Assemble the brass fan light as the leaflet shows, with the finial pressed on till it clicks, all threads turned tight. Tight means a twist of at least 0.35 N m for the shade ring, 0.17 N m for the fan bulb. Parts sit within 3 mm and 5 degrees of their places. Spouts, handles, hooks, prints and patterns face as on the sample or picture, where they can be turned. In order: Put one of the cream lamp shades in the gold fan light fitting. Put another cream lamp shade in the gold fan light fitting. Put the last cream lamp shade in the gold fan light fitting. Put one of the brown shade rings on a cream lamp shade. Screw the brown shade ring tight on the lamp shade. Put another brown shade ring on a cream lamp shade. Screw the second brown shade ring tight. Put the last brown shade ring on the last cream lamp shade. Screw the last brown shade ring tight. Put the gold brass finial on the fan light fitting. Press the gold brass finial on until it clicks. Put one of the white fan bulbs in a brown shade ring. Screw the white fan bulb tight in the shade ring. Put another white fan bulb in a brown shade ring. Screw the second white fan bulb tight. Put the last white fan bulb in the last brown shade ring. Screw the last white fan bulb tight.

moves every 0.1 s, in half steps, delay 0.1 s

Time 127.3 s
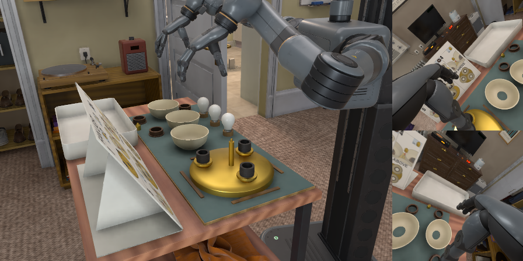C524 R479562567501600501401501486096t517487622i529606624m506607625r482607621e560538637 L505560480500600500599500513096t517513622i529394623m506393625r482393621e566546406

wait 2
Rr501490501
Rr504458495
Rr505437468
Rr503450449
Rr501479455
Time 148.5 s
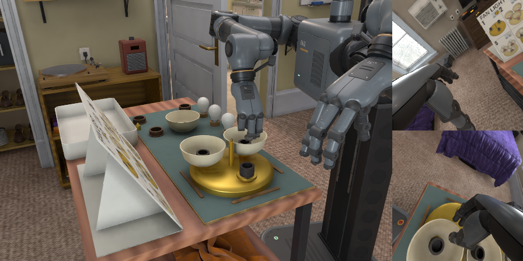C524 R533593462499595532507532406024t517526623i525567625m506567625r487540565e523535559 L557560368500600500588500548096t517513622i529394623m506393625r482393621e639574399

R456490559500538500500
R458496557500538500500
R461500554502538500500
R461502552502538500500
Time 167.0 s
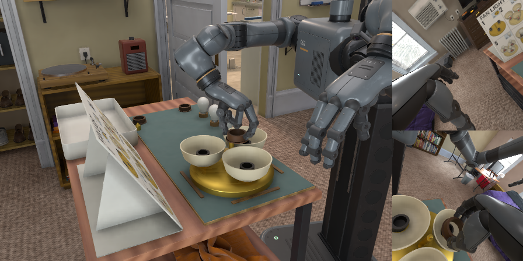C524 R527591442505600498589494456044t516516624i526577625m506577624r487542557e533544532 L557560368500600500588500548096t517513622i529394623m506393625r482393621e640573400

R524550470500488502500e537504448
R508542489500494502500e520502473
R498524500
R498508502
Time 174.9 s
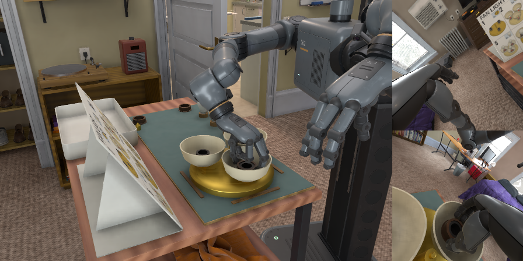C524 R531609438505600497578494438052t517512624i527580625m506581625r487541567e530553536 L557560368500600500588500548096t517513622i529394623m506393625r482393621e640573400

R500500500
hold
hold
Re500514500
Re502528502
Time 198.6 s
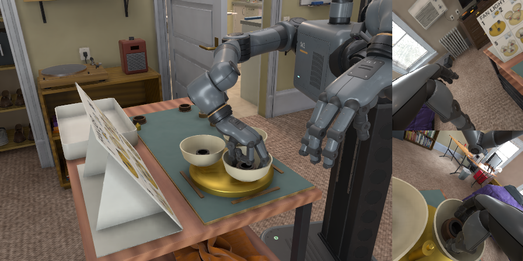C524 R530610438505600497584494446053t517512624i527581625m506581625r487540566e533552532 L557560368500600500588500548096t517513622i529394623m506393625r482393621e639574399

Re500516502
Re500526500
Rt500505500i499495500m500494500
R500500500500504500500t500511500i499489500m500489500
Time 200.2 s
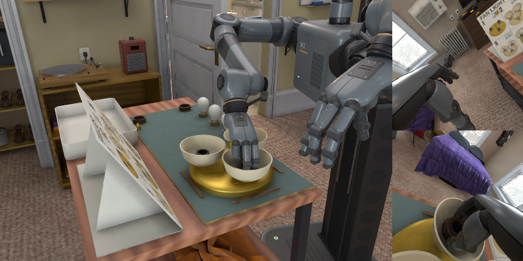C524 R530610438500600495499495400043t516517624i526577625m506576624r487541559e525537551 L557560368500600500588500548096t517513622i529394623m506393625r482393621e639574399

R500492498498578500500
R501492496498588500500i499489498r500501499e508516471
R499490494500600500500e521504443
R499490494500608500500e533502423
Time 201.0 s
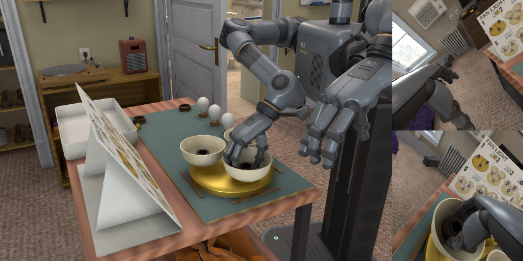C524 R530610437495600498403495475043t516516624i526577625m506576625r486542557e535541530 L556560368500600500588500548096t517513622i529394623m506393625r482393621e639574399

R502492500500516500500e516482481
Re505492495
R502492500500502500500
hold
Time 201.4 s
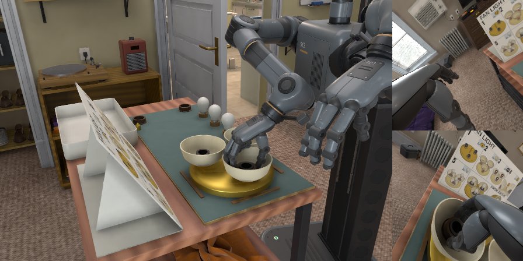C524 R530610437495600499401495486043t516516624i526577625m506576625r486542557e537539527 L556560368500600500588500548096t517513622i529394623m506393625r482393621e639574399

Rt503519497i499490499r500501500
R502494502t502509499i500495500m500495499
R504498503500498500500t500499500i500500499m500499500r500499500
R504500503i500501500m500501500r500499500
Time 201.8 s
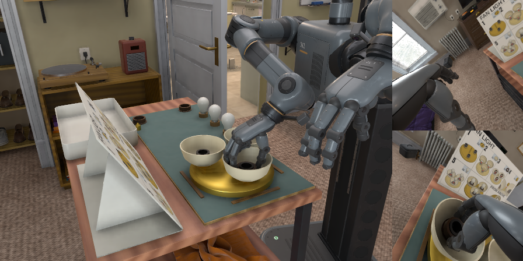C524 R530610437495600499401495486044t517516624i526578625m506576625r486543557e537539528 L556560368500600500588500548096t517513622i529394623m506393625r482393621e639574399

R502498502500498500500t500499500i500502500m500502500
R502492502500494500500t500498500i500502500m500502500
R502486502500486500500t500497500i500502500m500503500
R502482502500468500500i500502500
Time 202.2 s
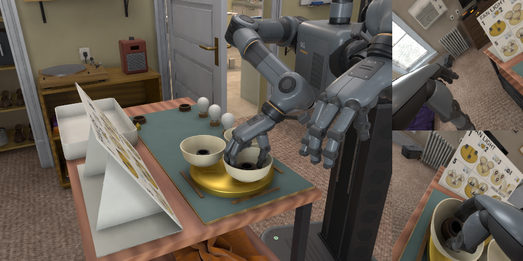C524 R530609438494600499402494482049t516513624i527580625m506579625r487542557e536538529 L557560368500600500588500548096t517513622i529394623m506393625r482393621e639574399

R500482502500444500500t500499500i500501500r500499504
R498488502500424500500r500499505
R500494502500410500500r500500506e463490572
R499500504500402500500r500499506
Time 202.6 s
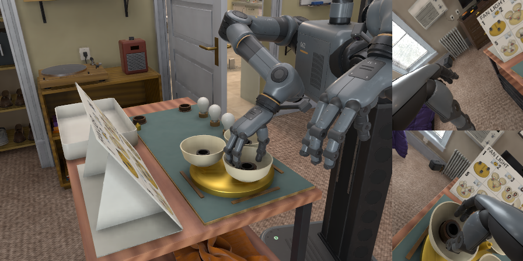C524 R531606438495600497419495441053t516512624i527581625m506581625r487541561e529535541 L557560368500600500588500548096t517513622i529394623m506393625r482393621e639574399

R499502504500400500500e476492562
R500500502500410500500
R500500500500426498500r500500501e503466515
R498500500500438498500r500500501
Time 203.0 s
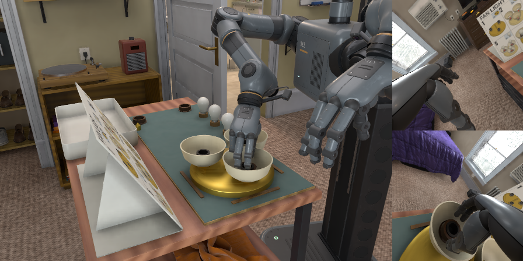C524 R531606438498600496475495403053t516512624i527581625m506581625r487540566e526532550 L557560368500600500588500548096t517513622i529394623m506393625r482393621e639574399

R496498499500444500500
R496498499500444500500e497518495
R498500500500442500500
R500500500500440500500
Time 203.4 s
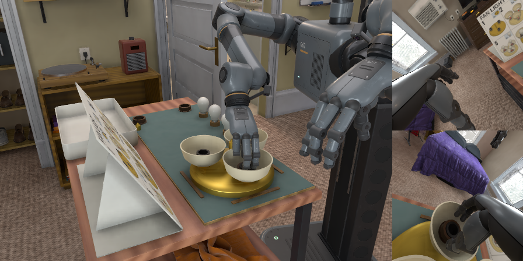C524 R530606438501600495517495401053t516512624i527581625m506581625r487540567e526535549 L557559368500600500588500548096t517513622i529394623m506393625r482393621e639574399

R502502500500430500500
R500500500500418500500e514572452
R500504500500420500500
R500512500500432502500
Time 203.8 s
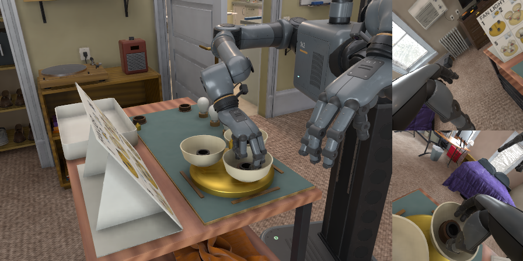C524 R530606438504600496565495424053t516512624i527581625m506581625r487540567e528550540 L557559368500600500588500548096t517513622i529394623m506393625r482393621e639574399

R502520500500452502500
R502522502500476500500e520504469
R500516502e509498487
R498508502t501501500e502496492
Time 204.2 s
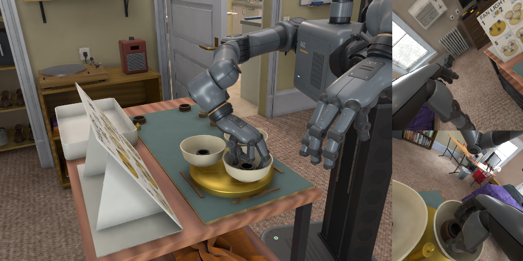C524 R531610438505600497584494446053t516512624i527581625m506581625r487540567e533553532 L557559368500600500588500548096t517513622i529394623m506393625r482393621e640573399

hold
hold
hold
hold
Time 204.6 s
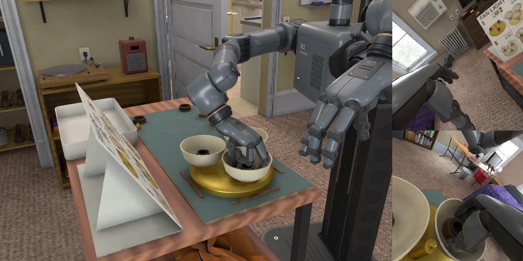C524 R530610438505600497584495445052t517513624i527581625m506581625r487540567e533553532 L557560368500600500588500548096t517513622i529394623m506393625r482393621e639574399

hold
Re500512502
Re499522504
Rt500503500i500497500m500496500e500522502
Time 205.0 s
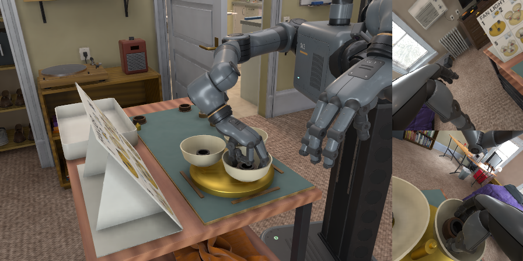C524 R530610438505600497584494445052t517513624i527581625m506581625r487540567e533555533 L557559368500600500588500548096t517513622i529394623m506393625r482393621e639574399

R500500500t500509500i499491500m500490500
R500498498500504500500t500501500i500499500m500499500
R500500498500506500500t500507499i500499500m500498499r500500499
R500500500500512502500t501515497i500496499m500495497r500500497
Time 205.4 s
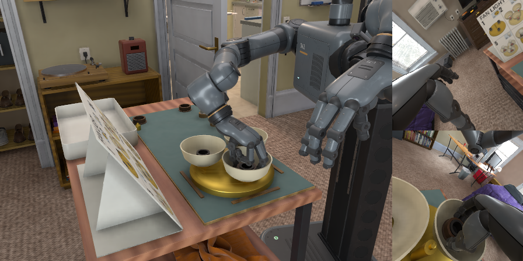C524 R530610438505600497583495444047t517514624i526578625m506578625r487540567e532556533 L557560368500600500588500548096t517513622i529394623m506393625r482393621e639574399

R500500500500530502500t501520496i499492498m500491497e477490536
R500498500500550500500i499492499r500500497
R500498500500568500500t501521497i499491499m500489498r500500497
R500498500500580500500r500500497
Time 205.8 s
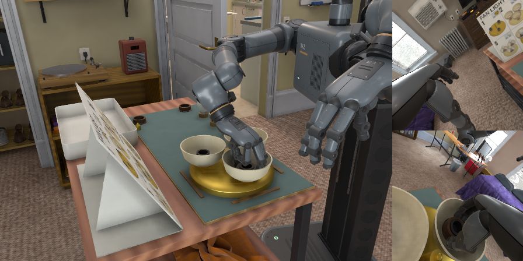C524 R530611438503600497564496424044t517517623i526577624m506577624r487540563e527553544 L557560368500600500588500548096t517513622i529394623m506393625r482393621e639574399

R500498500498578500500r500500497
R500496500498570500500t501520496r500500497e493438525
R500496498498562498500e505430507
R500496500498560498500r500501498
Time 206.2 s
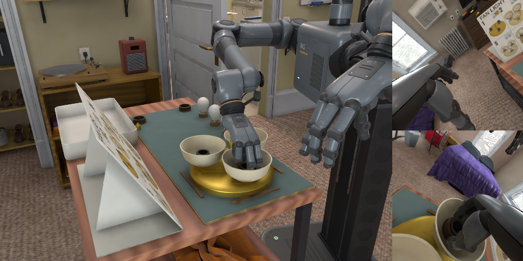C524 R530611438500600496516496401043t517517624i526577625m506577625r487540559e525539550 L557559368500600500588500548096t517513622i529394623m506393625r482393621e639574399

R502494500500566498500
R502492498498572500500
R501490496498578500500r500501499
R501490496498590500500e512516462
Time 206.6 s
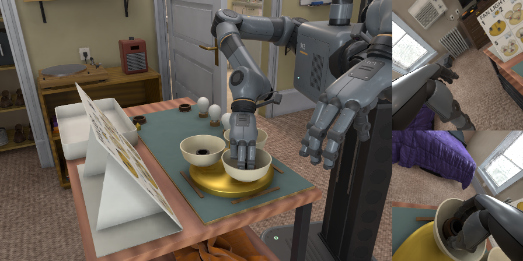C524 R530611438498600496467495406043t516517624i526577625m506577625r487541558e525538548 L557560368500600500588500548096t517513622i529394623m506393625r482393621e639574399

R501490496498604500500e524506440
R501490496500610500500e538502420
R503492496500606500500
R502492498500582502500e545502427
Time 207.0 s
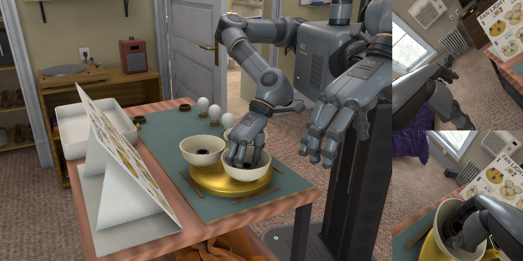C524 R530610437496600498412495453043t516517624i526577625m506577625r487542557e532540534 L556560368500600500588500548096t517513622i529394623m506393625r482393621e639574399

R502492500502556500500e539484448
R502492502502530500500e524484472
Re510490490
hold
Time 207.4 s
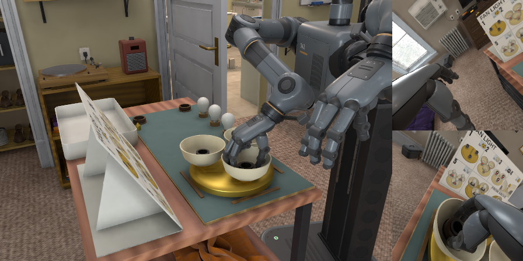C524 R530610437495600500401495486043t516517624i526577625m506577625r487542557e537538527 L557560368500600500588500548096t517513622i529394623m506393625r482393621e639574399

hold
R502498502t503515498i499493499m500491498r500501500
R502502502500498500500t501505500i500498500m500497500
R502500502t499500500i500501500m500501500r500499500
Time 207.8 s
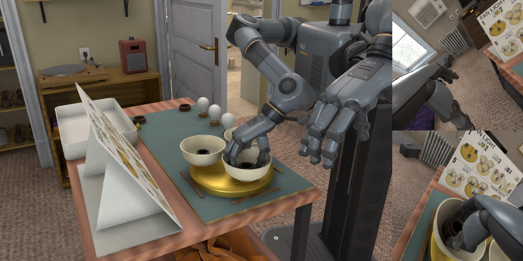C524 R530610437495600500401495485044t517516624i526577625m506577625r486543557e537538527 L557560368500600500588500548096t517513622i529394623m506393625r482393621e639574399

R502494502500496500500t499499500i500501500m500502500r500499500
R502488502500490500500t499499500i500502500m500502500
R502482502500480500500t499498500i500502500m500502500
R502482502500458500500t500497500i500503500m500503500
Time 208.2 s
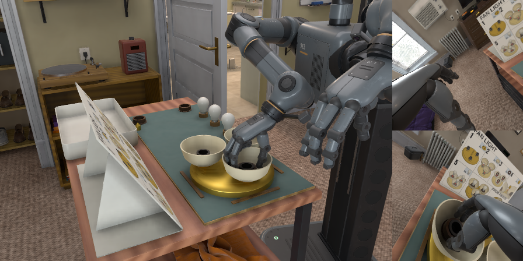C524 R531608437495600499403495478049t516514624i527579625m506580625r487542557e536537529 L557560368500600500588500548096t517513622i529394623m506393625r482393621e639574399

R500484502500436500500i500502500m500502500r500499503e466482559
R499490504500414500500r500499505e461484572
R499498504500400500500t500500499m500499500r500499505e463492576
R499502504500396500500r500500506
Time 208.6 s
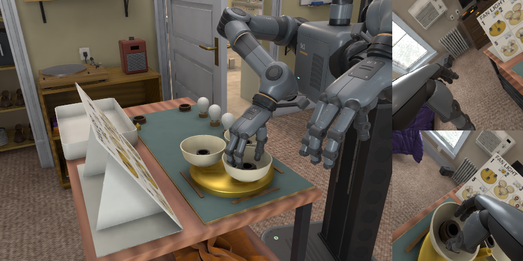C524 R531606438496600497432495427053t516512624i527581625m506582625r487541561e529534543 L557560368500600500588500548096t517513622i529394623m506393625r482393621e639574399

R500502502500398498500m500499499r500500505e482490551
R500500500500412498500e500468522
R498498500498432500500
R498498500498442500500
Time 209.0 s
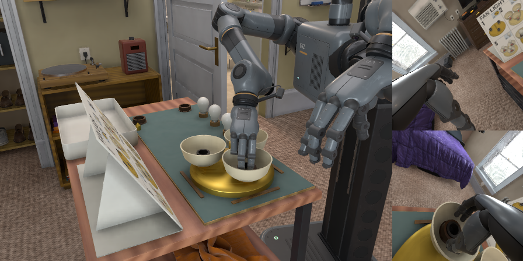C524 R531606438499600496489495401052t516512623i527581625m506581624r487541566e527529549 L557560368500600500588500548096t517513622i529394623m506393625r482393621e639574399

R496498499500444500500e497516493
R498498500500442500500
R500500500500438500500
R500502500500434500500
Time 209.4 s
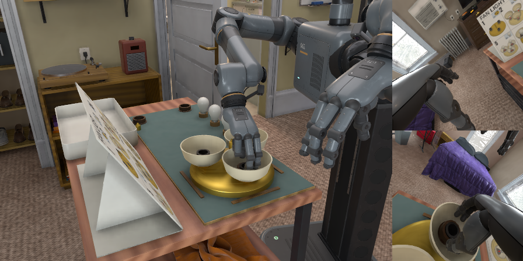C524 R530606438501600495531495405052t516512623i527581625m506581624r487541566e525539549 L557560368500600500588500548096t517513622i529394623m506393625r482393621e639574399

R500502500502424500500e513574456
R500500500502410502500
R500504500500412500500e549528408
R502514500500426500500e557502405
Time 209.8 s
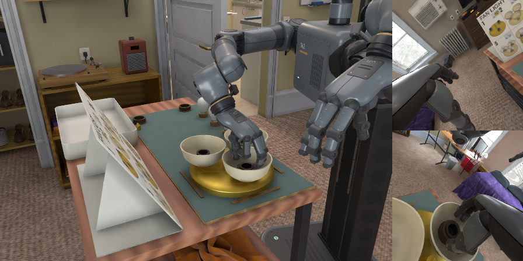C524 R530606438504600497579495439052t516512623i527581625m506581624r487541566e531552535 L557560368500600500588500548096t517513622i529394623m506393625r482393621e639574399

R502518500500450500500e553496425
R500520500500476502500e533498458
R498516502
Rt501501501
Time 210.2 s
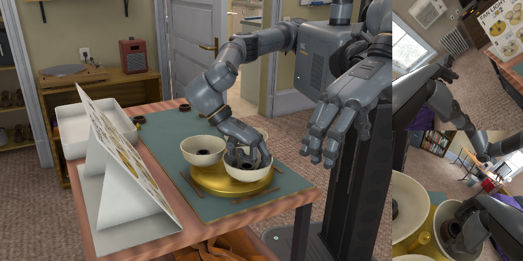C524 R531610438505600497591494460052t516512623i527581625m506581624r487541566e538551525 L557560368500600500588500548096t517513622i529394623m506393625r482393621e639574399

R500502500502500500500
hold
hold
hold
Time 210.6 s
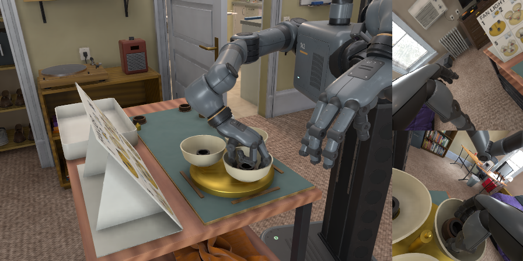C524 R531610438505600498591495460051t517513624i527581625m506580624r487541566e539551524 L557560368500600500588500548096t517513622i529394623m506393625r482393621e639574399

Rm500501501
Re497514506
R500500500t500500499m500501500
Rt500499500i500495500m500495500e499518506
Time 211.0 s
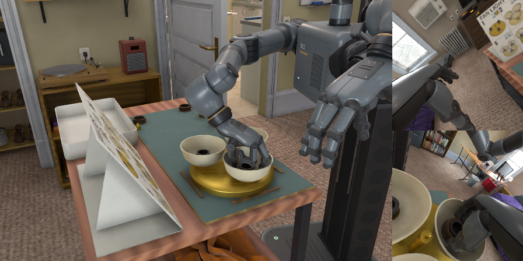C524 R531610438505600498591495460051t517513624i527581625m506581625r487541566e538553525 L557560368500600500588500548096t517513622i529394623m506393625r482393621e639575399

R500500500500502500500
R502500500500506500500i500495500m500495500
R500500500500508500500i500495500m500494500
R498500500500520500500i499495500m500499500
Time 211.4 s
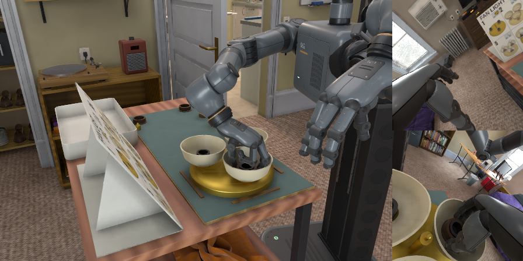C524 R531610437505600498590495456047t517511624i526575625m506576625r487541566e537555527 L557560368500600500588500548096t517513622i529394623m506393625r482393621e639574399

R498500502500540500500i500499500m500499500
R495500503500562502500t500517498i500493499m500493498r500500499
R495500503500582502500t502532493i499485496m500485494r500500497
R498500502498590500500t503541487i498478494m500479492
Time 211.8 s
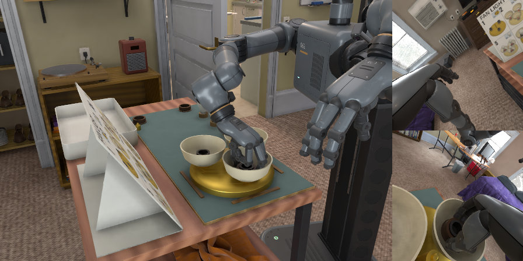C524 R530611437502600497564497423043t517515624i526574625m506575625r487541565e528553541 L557560368500600500588500548096t517513622i529394623m506393625r482393621e639574399

R502500502496578499500t504539488m500479492r500500497e477436557
R502498502498566500500r500500497
R500498502498560498500
R500496502498560498500r500500497e507440505
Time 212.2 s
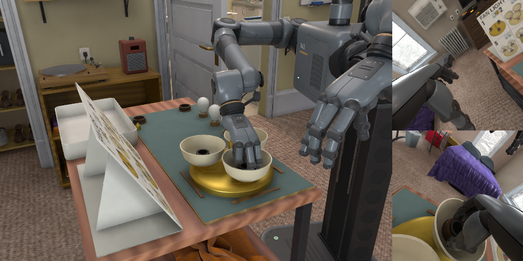C524 R530611437501600496517496402042t516515624i526574625m506575625r487541561e525539549 L557560368500600500588500548096t517513622i529394623m506393625r482393621e639574399

R502496502500560500500e500484508
R502496500500558500500r500501497
R500494498498562500500
R500494498498578502500
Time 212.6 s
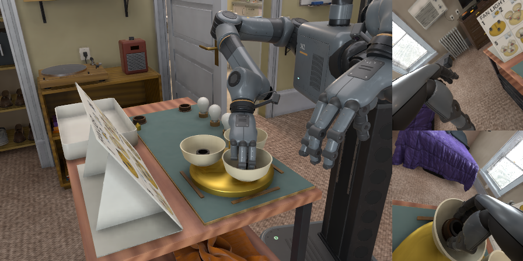C524 R530611438499600496473496404042t516515624i526574625m506575625r487541558e525538549 L556560368500600500588500548096t517513622i529394623m506393625r482393621e639574399

R501496496498596502500r500501498
R503496496498592502500
R503496496498576502500
R502496498500560500500e524500452
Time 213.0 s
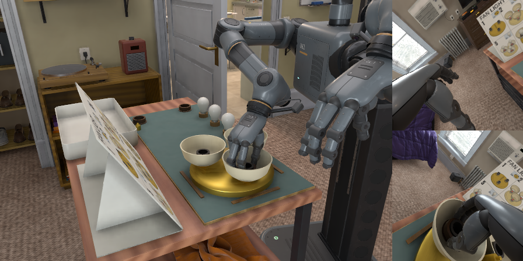C524 R530611437496600497422495438042t514515623i526573625m506575625r486542556e528543541 L556560368500600500588500548096t517513622i529394623m506393625r482393621e639574399

R502496500500550500500t508539488i498480494
R502496500500540500500
R502496500500532500500t512539488m500478492
R504496503500520500500
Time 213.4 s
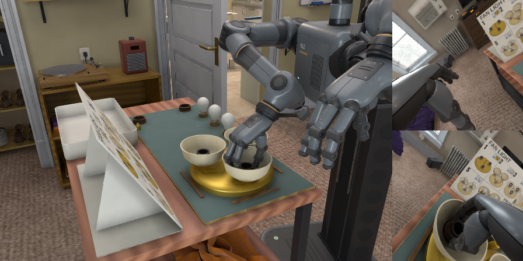C524 R530611437495600498407495463042t510516623i526572624m506576625r486542556e532544534 L556560368500600500588500548096t517513622i529394623m506393625r482393621e639574399

R504496503
Rt515539488
hold
Rt513532493i499484496m500482494
R503498505t505513499i499494499m500493498
R502500509502502500500t499500500i500501500m500501500
Rt500499500i500501500
